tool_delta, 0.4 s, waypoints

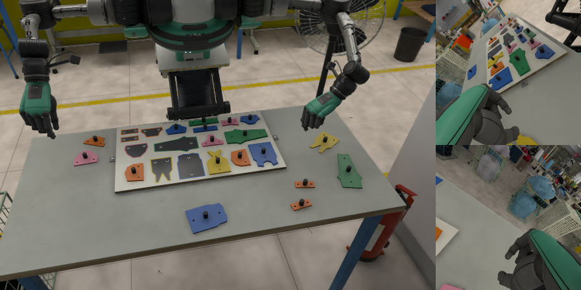R -458 608 723, 0 100 0, 11 0 -99, 13, tips 15 27 125, 15 66 125, 7 44 74, -10 40 66, -21 39 60. L 317 726 884, 0 100 -1, 95 0 32, 13, tips 15 -27 125, 15 -67 125, 7 -43 74, -10 -40 66, -22 -39 59. Base. Camera 783, 0 68 74, 100 0 0

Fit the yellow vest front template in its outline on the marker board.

R500500500t500500500i500500500m500500500r500500500l501500499 L475554519499500497500t500499499i500500500m500500500r500500500l500500499 B500500500
